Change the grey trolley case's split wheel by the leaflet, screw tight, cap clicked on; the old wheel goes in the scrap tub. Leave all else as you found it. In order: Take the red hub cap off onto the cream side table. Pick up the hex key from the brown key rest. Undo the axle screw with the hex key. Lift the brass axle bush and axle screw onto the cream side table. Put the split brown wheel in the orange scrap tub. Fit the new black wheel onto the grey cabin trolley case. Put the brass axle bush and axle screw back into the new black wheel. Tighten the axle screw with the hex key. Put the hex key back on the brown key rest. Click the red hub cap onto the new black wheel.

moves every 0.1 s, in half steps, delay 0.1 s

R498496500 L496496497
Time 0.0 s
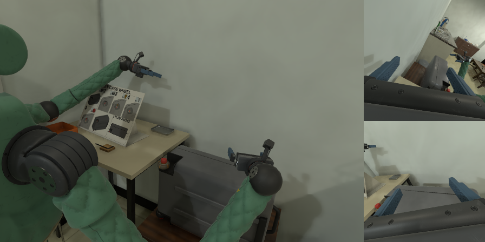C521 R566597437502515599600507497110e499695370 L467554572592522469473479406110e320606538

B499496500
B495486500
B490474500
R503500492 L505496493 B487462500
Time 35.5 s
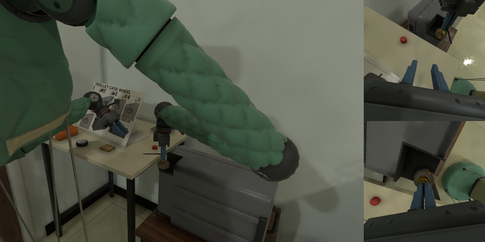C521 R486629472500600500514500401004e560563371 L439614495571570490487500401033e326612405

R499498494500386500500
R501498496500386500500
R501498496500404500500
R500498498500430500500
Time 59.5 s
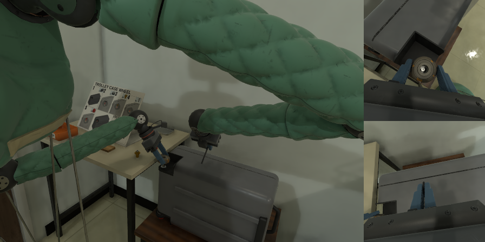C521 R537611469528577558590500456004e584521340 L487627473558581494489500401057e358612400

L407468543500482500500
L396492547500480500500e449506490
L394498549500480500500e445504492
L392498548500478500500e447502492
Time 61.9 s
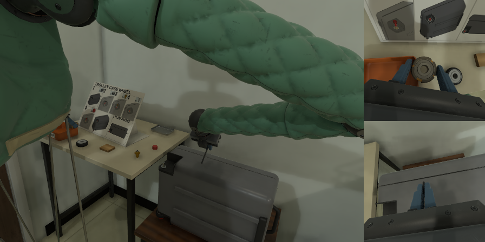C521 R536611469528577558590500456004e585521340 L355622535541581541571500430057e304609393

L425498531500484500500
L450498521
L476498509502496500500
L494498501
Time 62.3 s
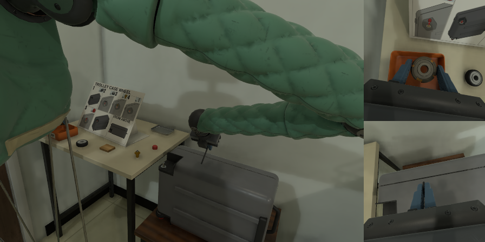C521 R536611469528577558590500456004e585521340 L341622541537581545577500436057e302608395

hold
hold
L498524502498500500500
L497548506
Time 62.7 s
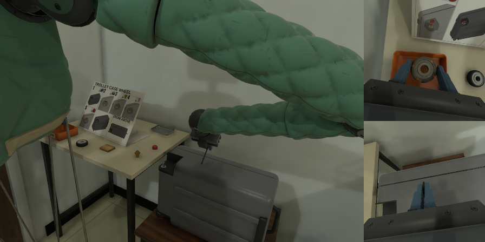C521 R537611469528577558590500456004e585521340 L341621541537581546578500437057e303608395

L497554504
L498546502500500502500e504502501
L498540500e502500500
L498534500e504500501
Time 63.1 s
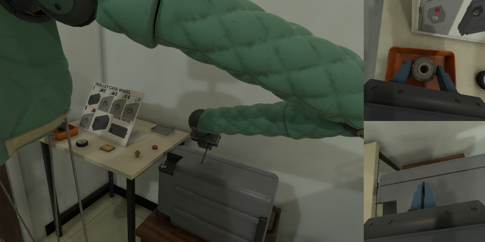C521 R536611469528577558590500456004e585521340 L341633542536582545578500437057e304609394

L498520498
L498506498
hold
hold
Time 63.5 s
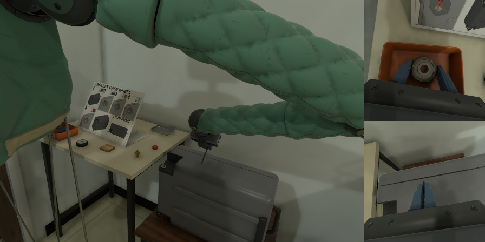C521 R536611469528577558590500456004e585521340 L341637542536582545578500437057e304608394

L498498500500500500515
hold
hold
hold
L498482498
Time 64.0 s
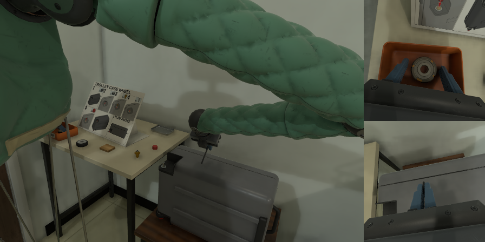C521 R536611469528577558590500456004e585521340 L341637542536582545578500437072e304609394

L498454498
L512436490500504498500
L535432471500510498500
L558448452502514498500e500502486
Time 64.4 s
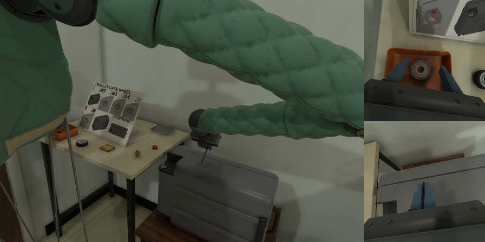C521 R536611469528577558590500456004e585521340 L343627541537582544576500436072e304608394

L576474439502518498500e504504472
L587494430503520496500e511504467
L587500430501520496500
L585500432501520496500
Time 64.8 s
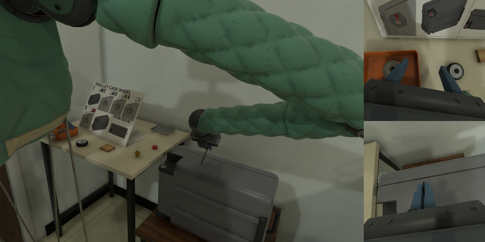C521 R537611469528577558590500456004e585521340 L362622526544580540566500425072e305609386

L585500430503522496500
L574500440502518498500e509502477
L560500450500514498500
L535498471500510498500
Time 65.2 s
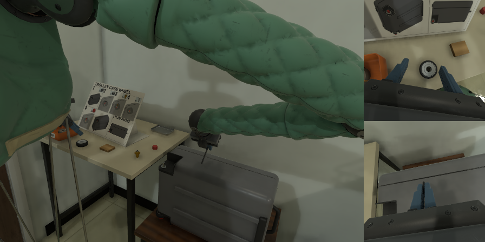C521 R537611469528577558590500456004e585521340 L378623513550579534556500417072e308610379

L514498486
L501498496
hold
hold
L498522502
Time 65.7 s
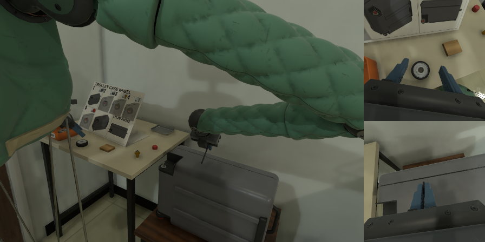C521 R536611469528577558590500456004e585521340 L380623511551579533554500416072e308610379

L497544504
L498550502
L498544500
L498542500
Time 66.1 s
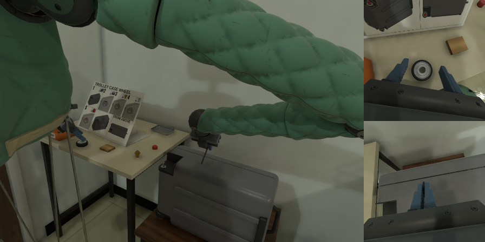C521 R536611469528577558590500456004e585521340 L380631512551579533554500416072e309610377

L498536498e502500500
L498520498
hold
hold
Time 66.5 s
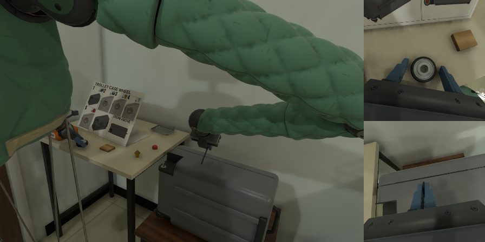C521 R536611469528577558590500456004e585521340 L380638512551579533554500416072e309610376

hold
L498498500500500500460
L498498500500500500460
L498498500500500500460
L498498498500500500490
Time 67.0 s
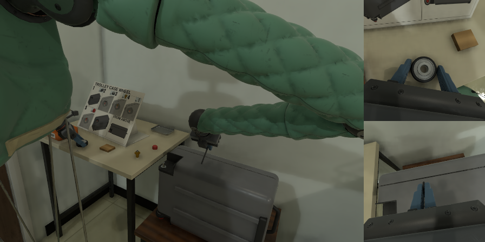C521 R536611469528577558590500456004e585521340 L380638512551579533554500416057e309610376

L498480498500500500490
L498450498500500498490
L513430494500502498500
L541424486500508500500e510504530
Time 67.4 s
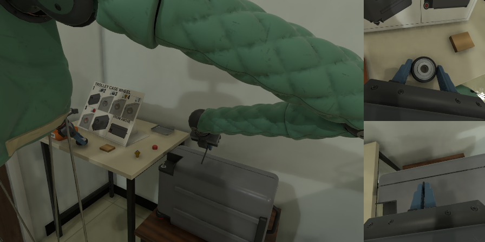C521 R536611469528577558590500456004e585521340 L380631512552579533554500416056e310610377

L568440476500512500500e520506531
L592468467500518500500e530508527
L603492461500520500500e539508520
L607496459500520500500e543508521
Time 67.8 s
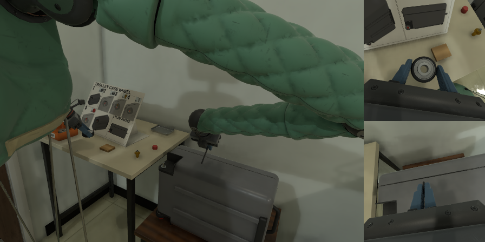C521 R536611469528577558590500456004e585521340 L393622507554579529547500412056e313611381

L607496461500520498500e547508523
L605496461498520498500e549508524
L603496461498520498500e551508524
L605496461500520500500e553506526
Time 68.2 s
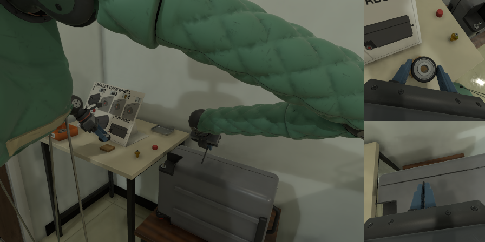C521 R536611469528577558590500456004e585521340 L419621498558579519532500405056e324613385

L607498457500522500500e555506526
L603496461500520500500e554504528
L605496461500520498500e558504529
L607496459500520498500e562502530
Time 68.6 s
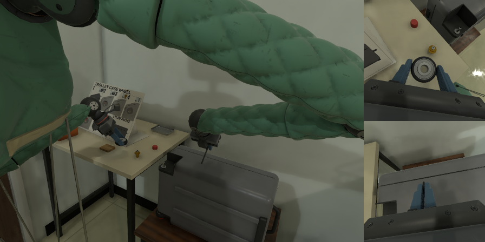C521 R536611469528577558590500456004e585521340 L443622489560579511517500402056e335614390

L605496459500520500500e564500530
L605496459500520500500e566496530
L603496461500520498500e566494530
L605494461500520498500e570494531
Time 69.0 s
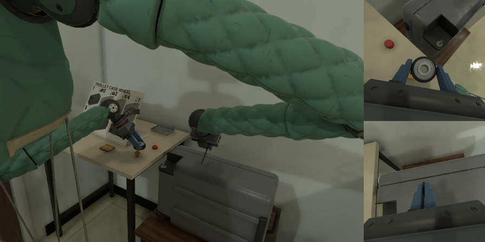C521 R537611469528577558590500456004e585521340 L466622481561579502503500400056e348613395

L599502462500520500500e569492528
L590512465500518500500e563490526
L567526474500512498500e544492517
L535540485500506498500
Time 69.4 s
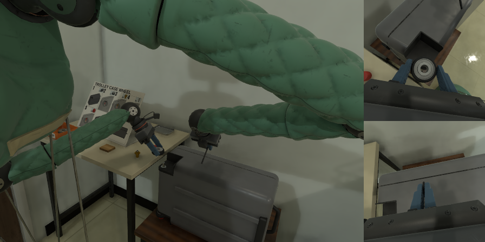C521 R537611469528577558590500456004e584521340 L487624473560579493489500401056e359612399

L509538493
L498518498
L496502499500500500500
hold
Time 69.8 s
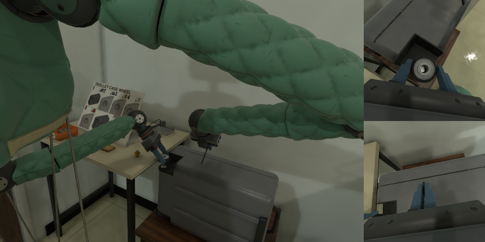C521 R536611469528577558590500456004e584521340 L490630472561579492487500401056e360612398

hold
L498514500
L496530499
L496536497
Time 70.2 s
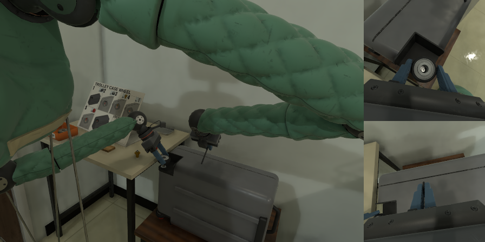C521 R537611469528577558590500456004e584521340 L489634472561579492487500401056e359612398

L496530497
L498516500
hold
hold
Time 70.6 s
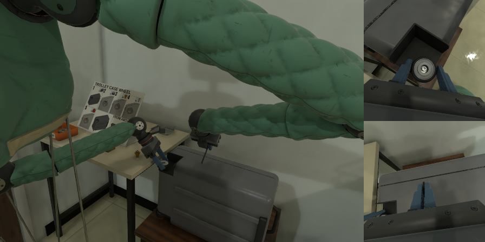C521 R536611469528577558590500456004e584521340 L489638472561579492487500401056e359612397

L498500500500500500515
hold
hold
hold
L498490500
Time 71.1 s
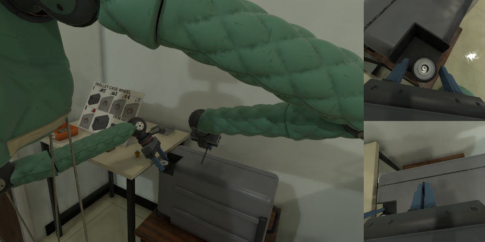C521 R536611469528577558590500456004e584521340 L489639472561579492487500401071e359612397

L498464500e508498515
L494436501e509498520
L472424512500496500500e500498516
L446428524500492500500
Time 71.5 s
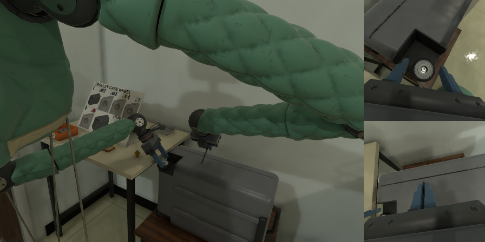C521 R536611469528577558590500456004e584521340 L488630473561579492487500401071e358612399

L421454539500490500500
L406480547500488498500
L399496552500486498500e445506502
L402498548500486498500e447504504
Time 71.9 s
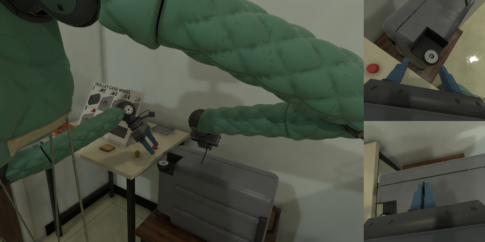C521 R536611469528577558590500456004e584521340 L471622482562579498496500400071e348613398

L419498538500488500500e459502504
L439498529500492500500
L467496515
hold
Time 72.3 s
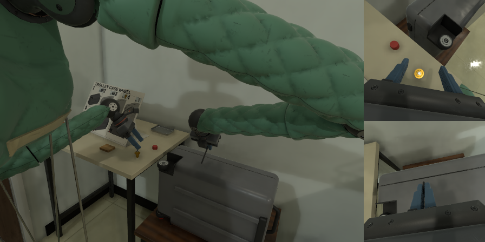C521 R536611469528577558590500456004e585521340 L456622489562578502503500400071e341613398

hold
hold
L498512500500498500462
L498524500
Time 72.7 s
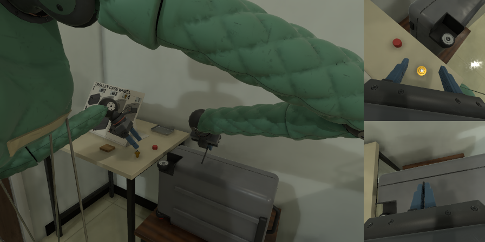C521 R537611469528577558590500456004e585521340 L456622490562579502503500400071e341613398

L498530498
L498530498500500498500
L498530498
L496524499
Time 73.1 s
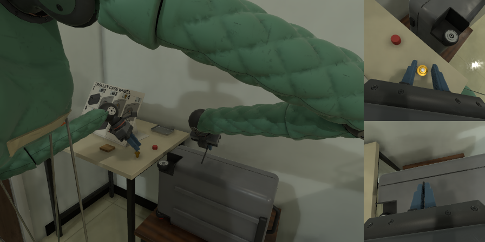C521 R536611469528577558590500456004e585521340 L456629490562578502504500400033e340614396

L498512500
hold
L498498498
hold
